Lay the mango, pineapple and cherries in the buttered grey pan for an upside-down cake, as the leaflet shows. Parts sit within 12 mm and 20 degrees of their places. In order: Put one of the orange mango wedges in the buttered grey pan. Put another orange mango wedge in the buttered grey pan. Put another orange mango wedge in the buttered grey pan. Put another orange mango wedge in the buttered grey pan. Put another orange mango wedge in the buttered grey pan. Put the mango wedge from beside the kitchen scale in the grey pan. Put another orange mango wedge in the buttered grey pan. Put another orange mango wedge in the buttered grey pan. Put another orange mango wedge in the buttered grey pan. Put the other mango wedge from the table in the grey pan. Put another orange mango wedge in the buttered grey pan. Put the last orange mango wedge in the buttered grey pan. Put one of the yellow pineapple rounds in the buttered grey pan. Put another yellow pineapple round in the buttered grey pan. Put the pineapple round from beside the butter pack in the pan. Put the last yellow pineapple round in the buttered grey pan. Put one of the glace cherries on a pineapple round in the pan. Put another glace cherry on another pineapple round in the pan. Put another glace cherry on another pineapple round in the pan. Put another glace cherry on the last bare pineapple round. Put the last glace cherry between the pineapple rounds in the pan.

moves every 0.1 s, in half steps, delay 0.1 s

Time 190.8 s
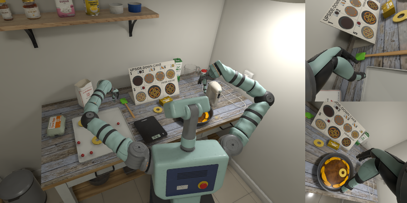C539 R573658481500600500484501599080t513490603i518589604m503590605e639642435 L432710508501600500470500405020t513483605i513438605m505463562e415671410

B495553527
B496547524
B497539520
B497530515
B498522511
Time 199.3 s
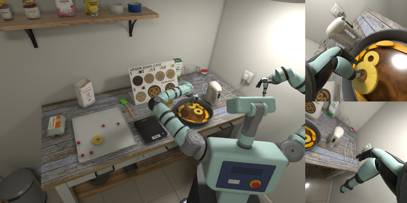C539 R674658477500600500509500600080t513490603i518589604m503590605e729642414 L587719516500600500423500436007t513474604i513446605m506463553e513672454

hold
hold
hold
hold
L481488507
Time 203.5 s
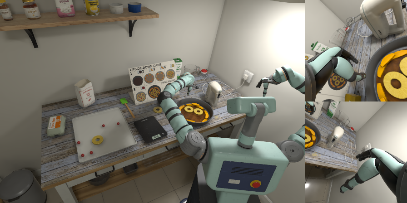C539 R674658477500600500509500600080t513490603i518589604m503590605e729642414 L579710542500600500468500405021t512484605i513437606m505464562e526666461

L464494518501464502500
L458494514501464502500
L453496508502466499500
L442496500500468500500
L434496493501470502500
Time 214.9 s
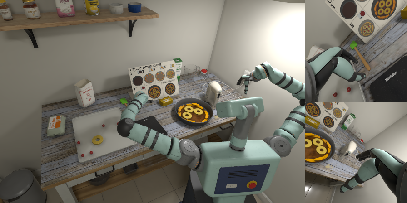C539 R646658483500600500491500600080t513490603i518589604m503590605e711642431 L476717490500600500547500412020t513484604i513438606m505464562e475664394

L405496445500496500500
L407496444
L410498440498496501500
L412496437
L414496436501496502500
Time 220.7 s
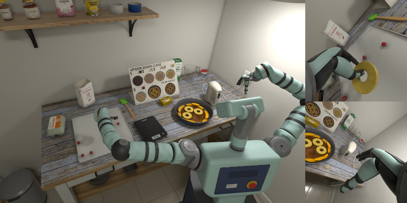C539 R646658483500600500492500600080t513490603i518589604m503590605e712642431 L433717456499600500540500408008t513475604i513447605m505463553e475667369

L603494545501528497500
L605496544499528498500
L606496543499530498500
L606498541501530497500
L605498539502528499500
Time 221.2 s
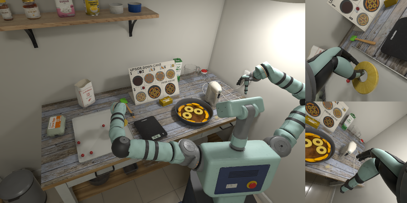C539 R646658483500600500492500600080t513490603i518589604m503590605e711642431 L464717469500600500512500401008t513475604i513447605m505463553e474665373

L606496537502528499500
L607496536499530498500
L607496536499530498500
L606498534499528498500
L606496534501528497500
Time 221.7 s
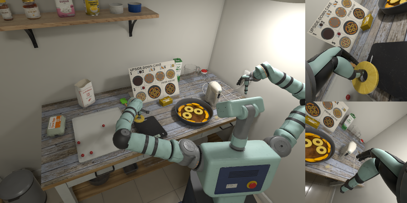C539 R646658483500600500492500600080t513490603i518589604m503590605e711642431 L493717480500600500485499401008t513475604i513447605m505463553e474664385

L606496532502528499500
L606496529502528499500e514490567
L606496529500528500500e518488572
L607496527500528500500t501490497i502509498e523488573
L607498527501528497500
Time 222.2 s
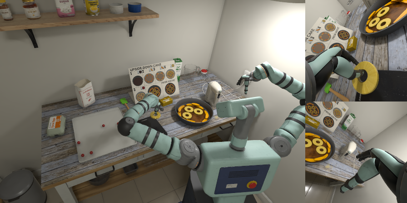C539 R646658483500600500492500600080t513490603i518589604m503590605e711642431 L523717488500600500459499409008t513475604i513447605m505463553e478662403

L606496525502528499500
L607496522502528499500
L607496522500530500500
L606496520500528500500
L608496520501528497500
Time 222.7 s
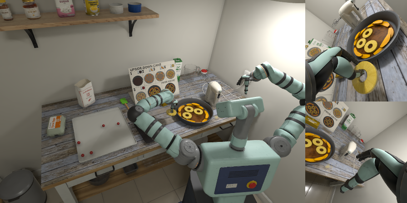C539 R646658483500600500492500600080t513490603i518589604m503590605e711642431 L553717495499600499436499424007t513474604i514446605m505463553e489661424

L608498520501528497500e558504571
L607498518502528499500e565502568
L608498515502528499500
L606506516502528499500
L604516515502526499500
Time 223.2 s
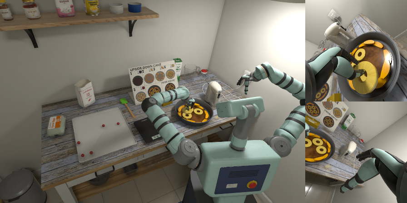C539 R646658483500600500492500600080t513490603i518589604m503590605e712642431 L580717500500600499419499442007t513474604i514446605m505463553e503662439

L593536512502524499500
L581558509502520499500
L549570504502512499500e544548529
L521572501502506499500e521544516
L504558498e509538509
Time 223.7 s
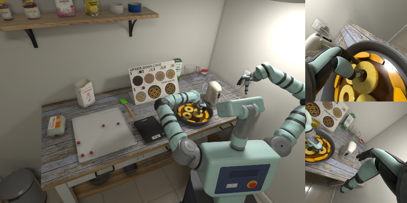C539 R647658483500600500492500600080t513490603i518589604m503590605e712642431 L601734503500600499409499458007t513474604i514446605m505463553e522674452

L496538497e503528505
L496518497e501516502
Le504508503
hold
hold
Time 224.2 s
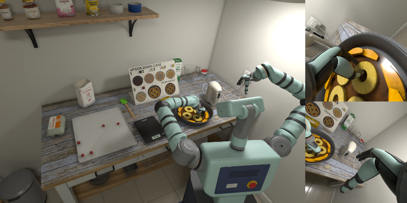C539 R647658483500600500492500600080t513490603i518589604m503590605e712642431 L601739502500600500409500458007t513474604i514446605m505463553e522677452

Lt501493498i500507498
Lt500498499i500502499
Lt500501500i500499500
Lt500501500
Lt500501500i500498500
Lt500502500i500497500
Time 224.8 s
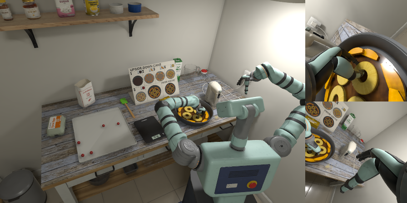C539 R647658483500600500492500600080t513490603i518589604m503590605e712642431 L601739503500600500409500458010t513477604i514445605m505463553e522677452

Lt500505500i500494500m500500501
Lt500505500i500493500m500501505
Li499494500m500501506
Li499495500m500501506
L499494498m500500505
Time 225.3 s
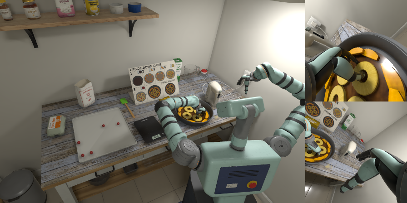C539 R647658483500600500492500600080t513490603i518589604m503590605e712642431 L601739503500600500409500458018t513482604i513438605m505464559e522677452

L499482498
L499466498499500503500i500501500
L499450498498500505500i500503500
L499440498496500506500
L501440497
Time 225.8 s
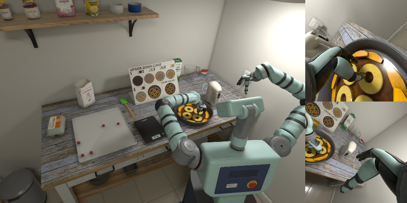C539 R647658483500600500492500600080t513490603i518589604m503590605e712642431 L601731503497600499409497458019t513482604i513438605m505464562e522674452

L501448497497500504500
L499468498
L498488496
L498496496501500502500
hold
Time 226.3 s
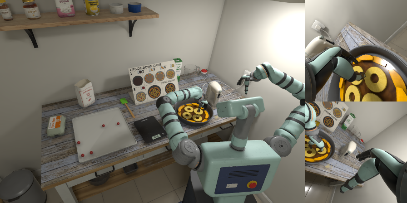C539 R647658483500600500492500600080t513490603i518589604m503590605e712642431 L601723503495600497410494458018t513482604i513439605m505464562e524668451

hold
Lt500504501i500496501m500500504
Lt500512502i501488502m499496520
Lt500521501i503479501m498476538
Lt500524498i505477498m499459537
Lt500518497i505484497m500451524
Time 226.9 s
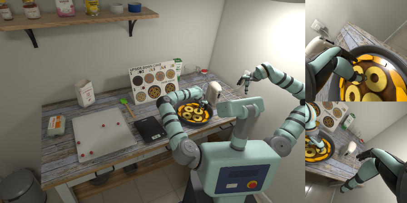C539 R647658483500600500492500600080t513490603i518589604m503590605e712642431 L601723503494600497410494458046t513497606i514423607m504454591e524668451

Li505492498m502469508
Lm502482501
hold
hold
hold
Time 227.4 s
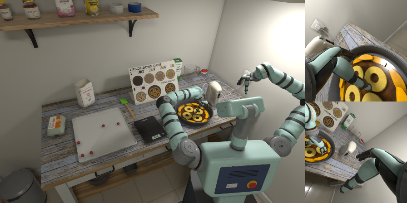C539 R647658483500600500492500600080t513490603i518589604m503590605e712642431 L601723503494600497410494458081t512510603i520411604m506411606e524668451

hold
L487484504498500501500t500489502i500505501m500505500
L472470512497498504500t500484502i500511501m500511500
L449470519498496505500t500484501i500512501m500511500
L428478527498496505500t500489500i500511500m500511500e479494490
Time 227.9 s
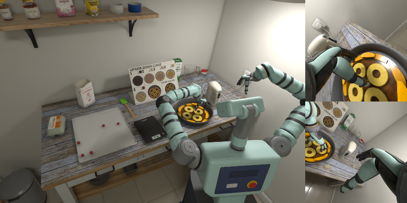C539 R647658483500600500491500600080t513490603i518589604m503590605e712642431 L595719506492600496410491457064t513497605i520421606m506420606e522667450

L413484532497494504500t500490500i500511500m500511500
L404488532497494504500t500488500i500510500m500512500
L400494528499494503500t500486500i500511500m500512500
L399496526501492502500t500489500i500511500m500512500
L397496522501490502500t500497500i500511500m500511500
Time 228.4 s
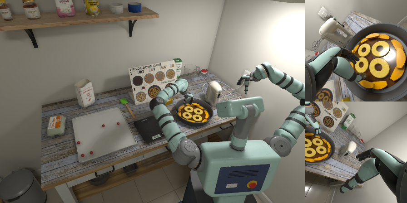C539 R646658483500600500492500600080t513490603i518589604m503590605e712642431 L569717515490599494413488451031t512481605i520437606m506437606e512669447

L396496516501490502500t500497500i500506500m500506500e470504484
L396498512501488502500t500499499i500502499m500501499
L397496509500488500500t501493499i500503499m500502499
L396498503500488500500t500499500i500502500
L396498498501486502500t500496499i500503499m500504499
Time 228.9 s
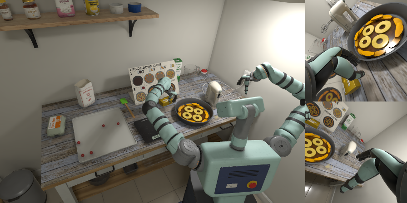C539 R646658483500600500491500600080t513490603i518589604m503590605e712642431 L540717519491599493419488442019t513476604i520444605m506443605e502671440

L397496491499484503500t500494498i499505499m500505499
L397496487498484501500t500501500i500499500m500500501e473500473
L399496481500482500500i500498501
L400496479501482502500
L399496472501482502500m500499500
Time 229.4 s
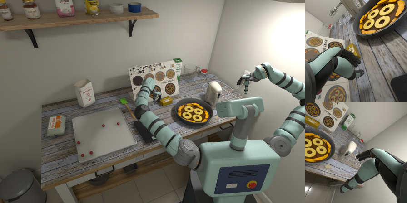C539 R646658483500600500491500600080t513490603i518589604m503590605e712642431 L511717516491599491430488430019t513476604i520445605m506445605e492671432

L402498466500482500500
L405498463500480500500
L405496458498478501500e477494467
L408496455498478501500
L410496451501478502500t500503500i500497500m500497500
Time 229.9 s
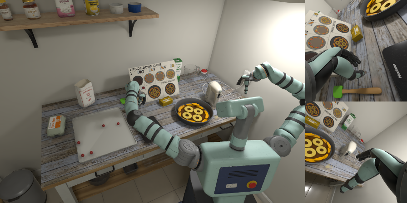C539 R646658483500600500492500600080t513490603i518589604m503590605e712642431 L484717505494599489445488418020t513477604i520444605m506445605e483671420

L412496446501478502500
L413498443500478500500
L416502439500478500500
L421504437498478501500
L428512437498478501500
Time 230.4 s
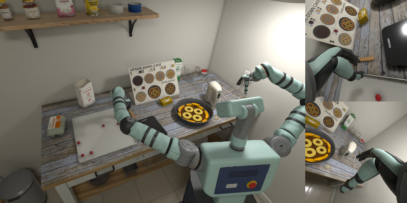C539 R646658483500600500492500600080t513490603i518589604m503590605e712642431 L459718490496599488464488408025t513479604i520442605m506442605e477671406

L436520443500480500500
L456528457500486500500
L476532474498492501500
L489518487
hold
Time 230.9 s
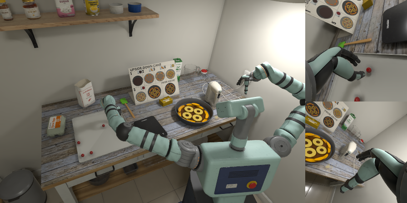C539 R646658483500600500492500600080t513490603i518589604m503590605e712642431 L448725480497599487475487404025t513479604i520441605m506442605e474672400

L504496498501500502500
hold
hold
L504516498
L505534497
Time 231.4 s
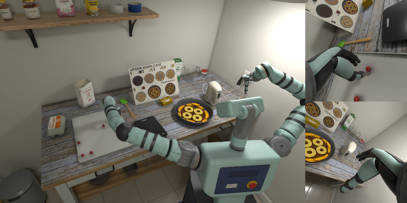C539 R646658482500600500492500600080t513490603i518589604m503590605e712642431 L448726480497599488475487404025t513479604i520441605m506442605e474672399

L504540498
L502538499e503508514
L504532498e501508511
L503522496e499512507
L503514496e501508506
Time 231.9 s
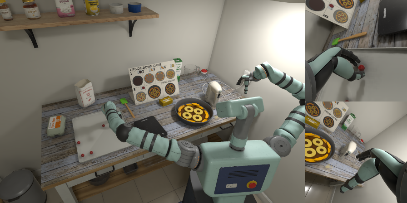C539 R646658483500600500492500600080t513490603i518589604m503590605e712642431 L448738480497599488475487404025t513480604i520441605m506442605e474675400

L504508498
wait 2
Lt500497500i500502500m500503500
Lt500495500i500505500m500505500
Lm500505500
Lt500498500i500501500m500501500
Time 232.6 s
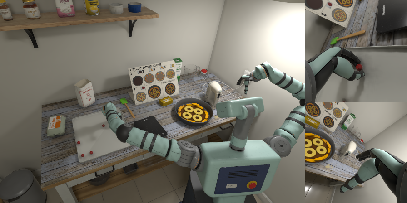C539 R646658483500600500492500600080t513490603i518589604m503590605e711642431 L448739480497599488475487404019t513477604i520445605m506445605e474675401

Lt500498500i500501500m500501500
Lt500498500
hold
Lt500498500m500502500
Lt500497499i500502499m500502499
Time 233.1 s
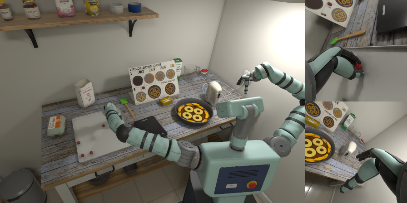C539 R646658483500600500492500600080t513490603i518589604m503590605e711642431 L448739480497599488475487404016t513475604i520446605m506446605e474675401

L501494497
L501490497
L502478499i500501500m500501500
L504468498
L503454496
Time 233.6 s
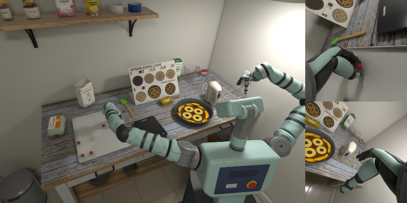C539 R646658483500600500492500600080t513490603i518589604m503590605e711642431 L448736480497599488475487404015t513474604i520446605m506447605e474674400

L501446497
L502464499
hold
hold
hold
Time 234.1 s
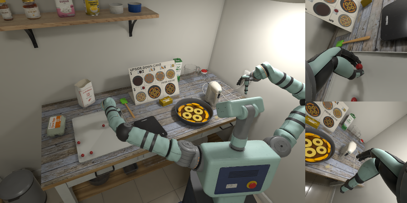C539 R646658483500600500492500600080t513490603i518589604m503590605e711642431 L448729480497599488475487404015t513474604i520446605m506447605e474672400

L509474500
L521452505
L547448519500504500500
L572454531500506500500
L589466538500506500500
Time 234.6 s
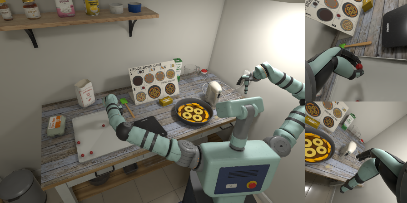C539 R646658482500600500492500600080t513490603i518589604m503590605e711642431 L455720484496599488473487405015t513474604i520446605m506447605e475669400

L598478543502506499500
L602488543502506499500e510494533
L603494540499508498500e514492538
L604494537499508498500e516494541
L605496535500506500500
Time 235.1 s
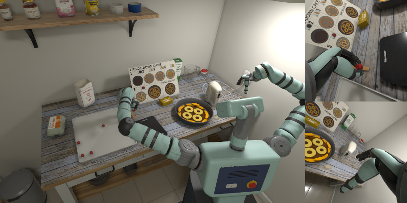C539 R646658483500600500492500600080t513490603i518589604m503590605e711642431 L482717495496599488467487407015t513474604i520446605m506447605e478667407

L605496535502506499500
L605496535502508499500
L606498532500508500500
L606496529500508500500
L607496527502508499500e538490553
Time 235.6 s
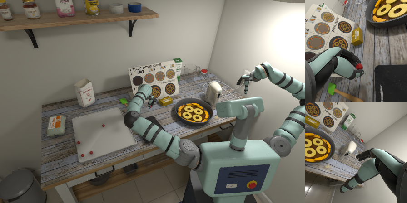C539 R646658483500600500492500600080t513490603i518589604m503590605e711642431 L511717505495599488461487409015t513474604i520446605m506447605e485667420

L606496525502506499500e539492555
L607496522500506500500e544498556
L606498520499508498500e548500556
L606496520502508499500e551500553
L608496520502506499500e558498554
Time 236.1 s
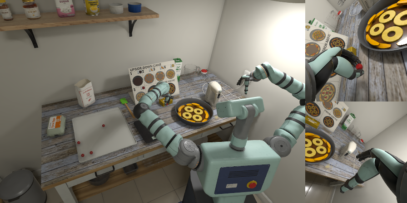C539 R646658483500600500492500600080t513490603i518589604m503590605e711642431 L541717512494599488454487412015t513474604i520446605m506447605e497665435

L608496515502506499500e562500552
L607498513502508499500e568500551
L607496513502508499500
L608498511500506500500
L607504509500506500500
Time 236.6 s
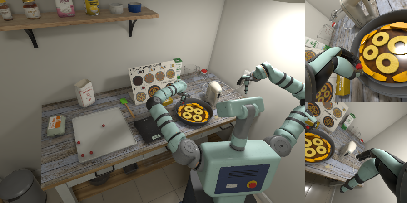C539 R646658483500600500492500600080t513490603i518589604m503590605e712642431 L571717517493599489449487415015t513474604i520446605m506447605e516664447

L606510507502508499500
L599528506502506499500
L589544503502506499500
L561558501e551534517
L533564499e533534512
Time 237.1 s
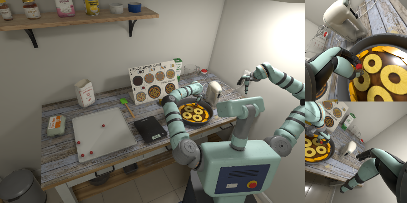C539 R647658483500600500492500600080t513490603i518589604m503590605e712642431 L597723519492599489444486418015t513474604i520446605m506447605e533669454

L512554496
L501538497
L496516497
L496502497
hold
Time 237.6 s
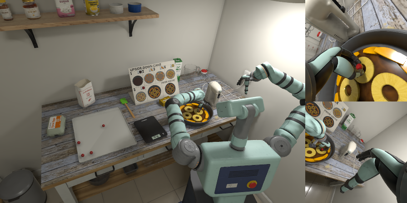C539 R647658483500600500492500600080t513490603i518589604m503590605e712642431 L601736519493599490444487418015t513474604i520446605m506447605e537675456

hold
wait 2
L496498497
L494498496
hold
hold
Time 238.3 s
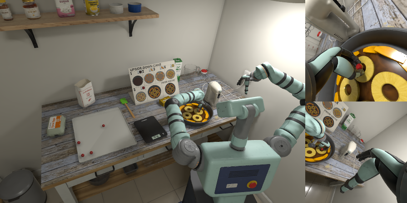C539 R647658483500600500492500600080t513490603i518589604m503590605e712642431 L601736519493599490444487418015t513474604i520446605m506447605e537675456

Lt501498500i499502500
Lt500499500i500501500
Lt500501500i500499500m500499500
hold
L498496496t500502500i500498500m500498500
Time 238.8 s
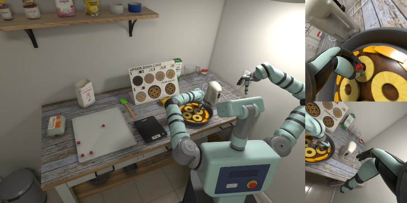C539 R647658483500600500492500600080t513490603i518589604m503590605e712642431 L601736519493599490444487418016t513475604i520446605m506446605e537675456

Lt500502500i500497500m500497500
Lt500503500i500496500m500496500
Lt500503500i500497500m500496500
Lt500503500
hold
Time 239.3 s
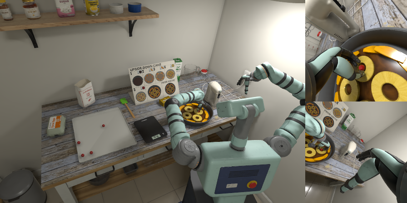C539 R647658483500600500492500600080t513490603i518589604m503590605e712642431 L601736519493599490444487418024t513478604i520442605m506442605e536675456

hold
L498482496
L496460497
L484440499
L462428501500498500500
L436432501500496500500
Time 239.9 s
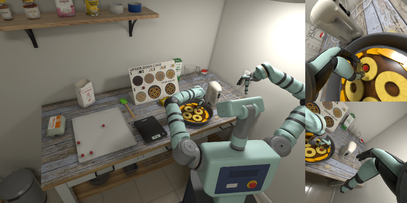C539 R647658483500600500491500600080t513490603i518589604m503590605e712642431 L598727519493599490444487418026t513479604i520441605m506441605e533669454

L411448505500494500500e445478480
L397466505500490500500e439484477
L392480503500488500500e436496476
L390492499498488501500e436502471
L391494497498488501500e440504470
